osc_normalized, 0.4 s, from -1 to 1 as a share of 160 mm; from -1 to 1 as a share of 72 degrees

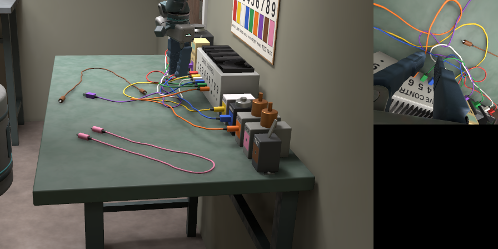R 647 -59 94, 1 8 -100, -9 99 7, 24. Base. Camera 4 -1450 520, 41 84 -36, 90 -43 4

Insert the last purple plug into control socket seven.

[-0.352, 0.172, 0.011, 0.005, 0.004, 0.425, 0.46, 0.000, 0.000, 0.000]
